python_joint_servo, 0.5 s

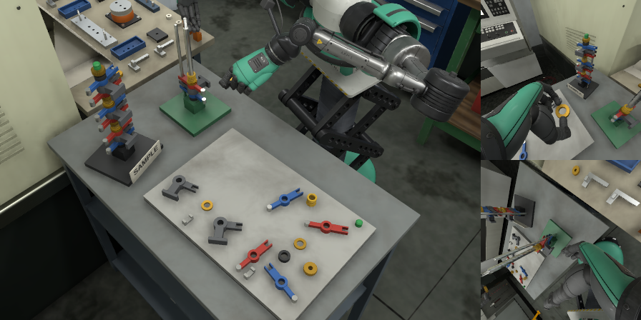R joints 1 76 30 119 122 -81 105, 404 -235 247, -2 99 -17, 40 -15 -90, 96, tips 15 -12 123, 21 106 124, 4 106 125, -13 107 122, -28 104 102. L joints 136 68 -100 120 93 -65 72, 487 151 297, 6 -46 -88, -99 -11 -1, 16, tips 17 -25 107, 18 -66 109, 6 -45 63, -10 -43 56, -22 -42 51. Torso joints 229. Base. Camera 918 925 1079, -31 -55 -77, -86 50 -1
right.servo_j([0.010, 1.332, 0.521, 2.081, 2.123, -1.416, 1.834])
right.gripper.move(0.096)
right.move_thumb(0.015, -0.012, 0.123)
right.move_index(0.021, 0.106, 0.124)
right.move_middle(0.004, 0.106, 0.125)
right.move_ring(-0.013, 0.107, 0.122)
right.move_little(-0.028, 0.104, 0.102)
left.servo_j([2.370, 1.183, -1.739, 2.086, 1.620, -1.129, 1.249])
left.gripper.move(0.016)
left.move_thumb(0.017, -0.025, 0.107)
left.move_index(0.018, -0.066, 0.109)
left.move_middle(0.006, -0.045, 0.063)
left.move_ring(-0.010, -0.043, 0.056)
left.move_little(-0.022, -0.042, 0.051)
torso.move(0.229)
base.move(0.000, 0.000, 0.000)

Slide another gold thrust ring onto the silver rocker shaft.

right.servo_j([0.007, 1.331, 0.517, 2.080, 2.121, -1.413, 1.831])
left.servo_j([2.384, 0.829, -1.664, 1.859, 1.754, -1.110, 1.224])
left.gripper.move(0.000)
left.move_thumb(0.017, -0.031, 0.104)
left.move_index(0.019, -0.057, 0.105)
left.move_ring(-0.010, -0.043, 0.055)
torso.move(0.230)
